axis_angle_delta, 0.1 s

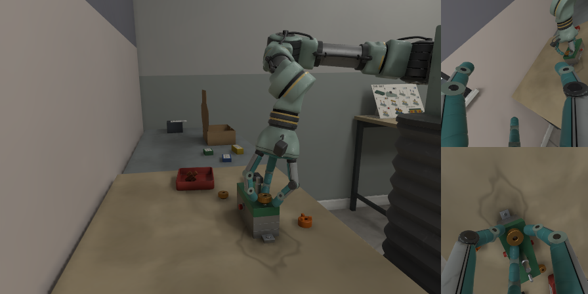R 523 -88 91, 24 4 -97, 63 -77 12, 37, tips 0 -27 147, 23 14 147, -23 13 146. L 417 309 325, 79 -61 -11, -61 -76 -21, 142, tips 0 82 147, 71 -41 147, -71 -41 147. Base. Camera 725 465 337, -18 -96 -23, -98 19 -2

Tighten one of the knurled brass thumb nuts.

right position: 0.0 0.0 0.0; rotation: 0.12 0.44 0.89 0.3; gripper: 3.8; index: 0.0 0.0 0.0; middle: 0.0 0.0 0.0
left position: 0.0 0.0 0.0
base: 0.0 0.0 0.0
